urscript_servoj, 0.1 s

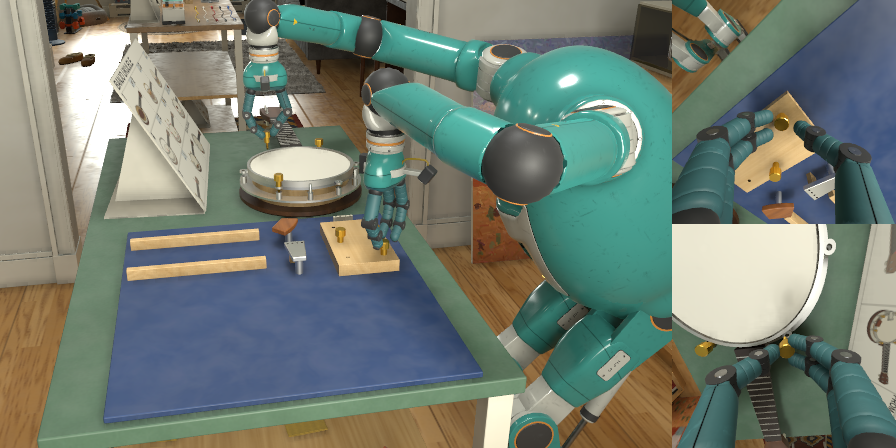R joints 115 65 -64 79 -84 104 -141, 591 -243 110, -1 0 -100, 100 4 -1, 8, tips 0 -13 145, 12 13 147, -12 12 146. L joints 110 81 -65 126 -76 93 127, 414 205 63, 0 1 -100, 58 81 0, 22, tips 0 19 145, 12 -20 146, -12 -19 146. Torso joints 361. Base. Camera 601 1279 568, -9 -91 -41, -99 10 0
servoj([2.0032, 1.1365, -1.1109, 1.3844, -1.4686, 1.8154, -2.4537]) # right
rq_move(239) # right
set_thumb([0.000, -0.013, 0.145]) # right
set_index([0.012, 0.013, 0.147]) # right
set_middle([-0.012, 0.012, 0.146]) # right
servoj([1.9269, 1.4070, -1.1279, 2.2057, -1.3328, 1.6256, 2.2160]) # left
rq_move(211) # left
set_thumb([0.000, 0.019, 0.145]) # left
set_index([0.012, -0.020, 0.146]) # left
set_middle([-0.012, -0.019, 0.146]) # left
set_torso([0.361])
set_base([0.000, 0.000, 0.0000])

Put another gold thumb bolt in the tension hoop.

rq_move(255) # right
set_thumb([0.000, -0.004, 0.141]) # right
set_index([0.012, 0.005, 0.144]) # right
set_middle([-0.012, 0.005, 0.144]) # right
servoj([1.9107, 1.4062, -1.1334, 2.2123, -1.3516, 1.6119, 2.2174]) # left
rq_move(225) # left
set_thumb([0.000, 0.016, 0.146]) # left
set_index([0.012, -0.017, 0.147]) # left
set_middle([-0.012, -0.015, 0.147]) # left
